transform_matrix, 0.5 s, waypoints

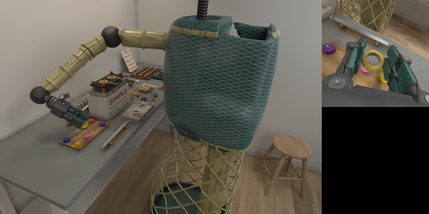R 541 278 976, -80 -25 -55, -30 95 -1, 44. Base. Camera -202 945 1575, 36 -79 -49, -91 -42 2
matrix: -0.528 -0.297 -0.796 0.541 -0.159 0.955 -0.250 0.278 0.834 -0.005 -0.551 0.976; gripper: 0.044
base: 0.000 0.000 0.000

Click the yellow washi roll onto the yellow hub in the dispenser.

matrix: -0.517 -0.269 -0.813 0.564 -0.139 0.963 -0.230 0.333 0.845 -0.006 -0.535 0.948; gripper: 0.031
base: 0.000 0.000 0.001
